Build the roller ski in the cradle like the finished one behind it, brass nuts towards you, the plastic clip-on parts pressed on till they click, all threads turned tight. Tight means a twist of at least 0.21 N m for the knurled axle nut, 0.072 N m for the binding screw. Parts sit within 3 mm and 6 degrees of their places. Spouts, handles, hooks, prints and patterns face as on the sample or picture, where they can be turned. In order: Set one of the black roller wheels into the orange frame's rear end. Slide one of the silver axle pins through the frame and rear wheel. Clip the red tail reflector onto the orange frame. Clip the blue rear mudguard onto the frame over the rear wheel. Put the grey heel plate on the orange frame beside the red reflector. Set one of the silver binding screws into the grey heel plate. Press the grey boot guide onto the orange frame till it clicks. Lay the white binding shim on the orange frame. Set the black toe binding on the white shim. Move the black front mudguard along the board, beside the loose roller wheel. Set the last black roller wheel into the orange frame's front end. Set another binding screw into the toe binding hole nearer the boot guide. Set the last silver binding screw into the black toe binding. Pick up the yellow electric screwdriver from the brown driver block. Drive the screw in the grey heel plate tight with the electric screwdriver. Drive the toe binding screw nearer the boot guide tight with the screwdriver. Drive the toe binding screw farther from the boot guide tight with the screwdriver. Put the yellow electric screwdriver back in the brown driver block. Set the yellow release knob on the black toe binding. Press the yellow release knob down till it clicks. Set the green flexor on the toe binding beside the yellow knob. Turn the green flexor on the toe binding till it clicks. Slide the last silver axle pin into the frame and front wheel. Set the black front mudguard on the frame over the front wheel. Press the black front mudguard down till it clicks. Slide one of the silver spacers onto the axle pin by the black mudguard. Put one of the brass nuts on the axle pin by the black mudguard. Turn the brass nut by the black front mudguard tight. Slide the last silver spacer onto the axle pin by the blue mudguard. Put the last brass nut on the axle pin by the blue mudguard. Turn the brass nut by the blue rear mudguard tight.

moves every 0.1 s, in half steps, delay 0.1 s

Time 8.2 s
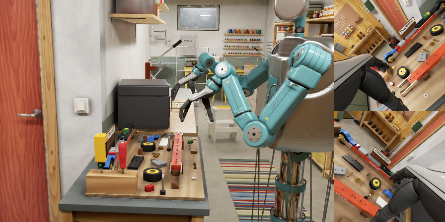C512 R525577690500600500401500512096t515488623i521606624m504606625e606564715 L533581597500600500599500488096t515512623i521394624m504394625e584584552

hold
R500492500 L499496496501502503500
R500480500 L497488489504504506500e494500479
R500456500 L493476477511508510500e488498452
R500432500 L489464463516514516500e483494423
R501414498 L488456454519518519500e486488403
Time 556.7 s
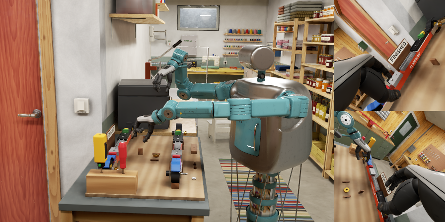C512 R496569709487599489424483437042t515518624i524576625m506575625e530580777 L473612633470594517581534453022t515479624i515427626m506457574e574570593

hold
hold
hold
hold
hold
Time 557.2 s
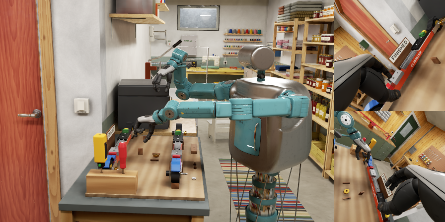C512 R495569708487599488425483436042t515518624i524576625m506575625e529580776 L473612632470594516582534454022t515479624i515427626m506457574e575570593

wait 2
Lt500502500i500497500
Lt500511502i500487502
Lt500523501i500476500
Lt500529499i500472498
Lt500524497i500480496
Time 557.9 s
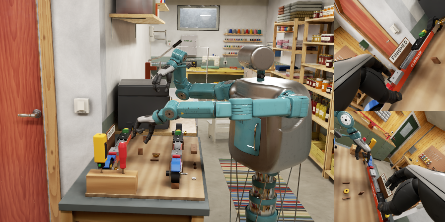C512 R495569708487599488425483436042t515518624i524576625m506575625e529580776 L473612632470594516582534454038t515488626i515415627m506456574e575570593

hold
hold
hold
hold
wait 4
L505500497499496497500t500498501i500509502
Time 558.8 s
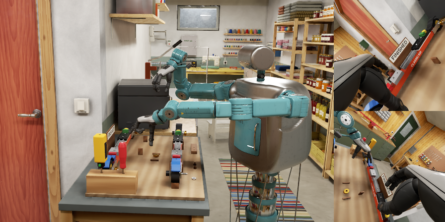C512 R495569708487599488425483436042t515518624i524576625m506575625e529580776 L473612632470594516582534454072t515512623i515395623m506456574e575570593

L512502496497490495500t500492501i500515502
L521504492497480491500t500489501i500517496
L530506487496472486500t500487501i500513492
L535506482494468485500t500490501i500511485e516428497
L538508481495466484500i501511486e515440501
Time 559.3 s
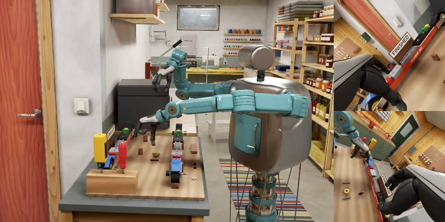C512 R495569708487599488425483436042t515518624i524576625m506575625e529580776 L477613630474596510589528464053t515503625i515414621m506456574e577560591

L538510481497464484500t500498498i501510491e511458499
L536508480497464484500t501496494i502510496e508478494
L535508482495464484500t500492487i500503499e504494493
L535506482495464484500t501488483i501504500e501504490
L535508482495466484500t500489486i500502500e502504492
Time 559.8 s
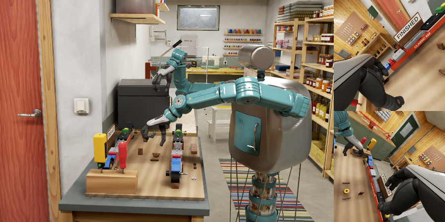C512 R495569708487599488425483436042t515518624i524576625m506575625e529580776 L487615625486599500599513493035t516492620i517429608m506456574e580551590

L535508482495466484500t501490492e502496501
L535508482495466484500t501493498e499490508
L537508483495466484500t500497499i501505498m500500499e498484514
L538510479495466484500t500501500i500501500m500500501
L546510475496466486500t500498499i500499500
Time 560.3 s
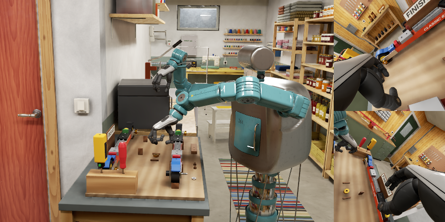C512 R495569708487599488425483436042t515518624i524576625m506575625e528580776 L497617619502600493597500524020t517478607i517431607m506456574e580550590

L561514467498464493500t500496499i500502500m500500501e516502471
L577518458500464500500t501490497i501508497m500500497
L587520453503464505500t500499500i500501500m500500499
L591520452502464507500i499496501
L588526455502464507500i499494502m500500502
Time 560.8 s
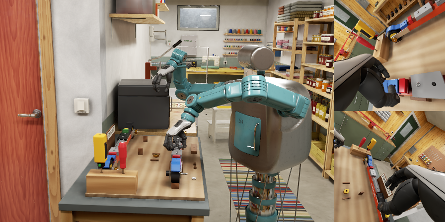C512 R495569708487599488425483436042t515518624i524576625m506575625e529580776 L515621610508600495584496554011t517472605i518437606m506457573e586548582

L579532459504464506500t500502501e536500461
L556548470504464506500
L531560483502466507500
L513566494503472505500
L503558499501480503500
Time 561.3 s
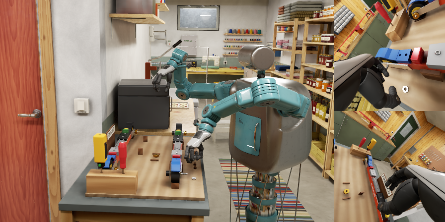C512 R495569708487598488425483436042t515518624i524576625m506575625e529580776 L532632601502600499563500578017t517476607i517431608m506457574e592551574

L500542500501488503500
L499524502
L500510500
hold
L500500500
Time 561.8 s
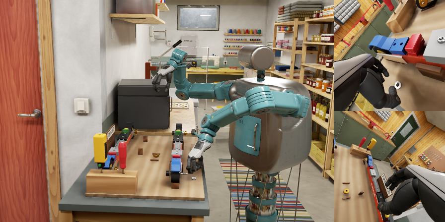C512 R495569708487599488425483436042t515518624i524576625m506575625e529580776 L532641601500600500554500584017t517476607i517431608m506457574e589557575

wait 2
L500504500e496498505
L500510500e493500508
L500518500
L500524500498500499500
L500526500
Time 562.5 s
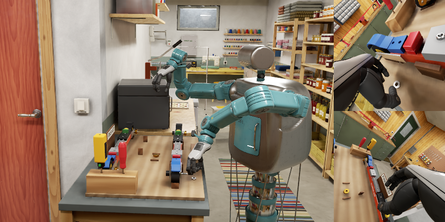C512 R495569708487599488425483436042t515518624i524576625m506575625e529580776 L532643601500600500555500584017t517476607i517431608m506457574e588558576

L500526500
L500524500
L500524500
L500518500
L500512500
